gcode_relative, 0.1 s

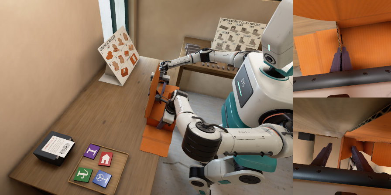R 529 -120 844, 0 97 -24, -100 0 0, 66. L 454 93 817, 24 0 -97, 0 -100 0, 3. Base. Camera 433 607 1547, 15 -69 -71, -96 -26 6

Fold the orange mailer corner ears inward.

T1 G91 G1 X-1.0 Y-6.2 Z1.8 A-1.6 B-0.7 C0.3 S66.3
T2 G91 G1 X0.0 Y0.0 Z0.0 A0.0 B0.0 C0.0 S0.0
